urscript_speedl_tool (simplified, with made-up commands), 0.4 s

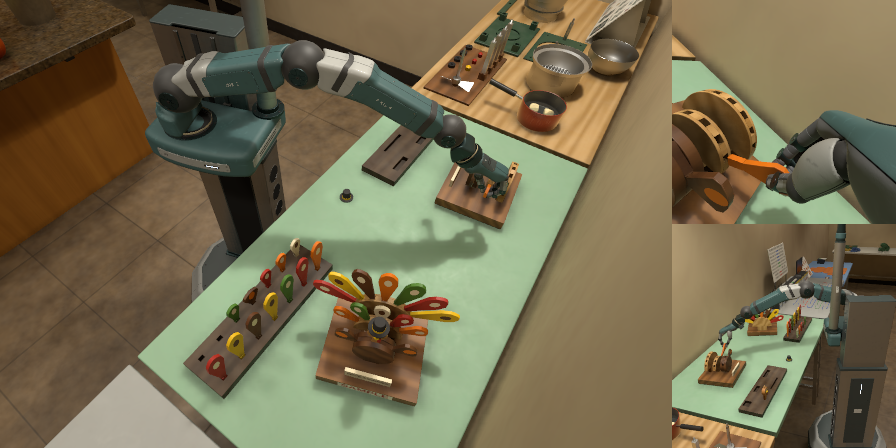R 407 790 715, 16 98 11, 92 -11 -39, 2, tips 16 39 124, 20 57 126, 4 55 126. Base. Camera 920, 1 80 60, 100 -1 0

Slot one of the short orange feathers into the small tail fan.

speedl(in_tool([0.001, 0.001, 0.006, 0.00, -0.01, 0.00]), a=5)
rq_move(255)
set_thumb([0.000, 0.000, 0.000])
set_index([0.000, 0.000, 0.000])
set_middle([0.000, 0.000, 0.000])
set_base([0.000, 0.000, 0.000])
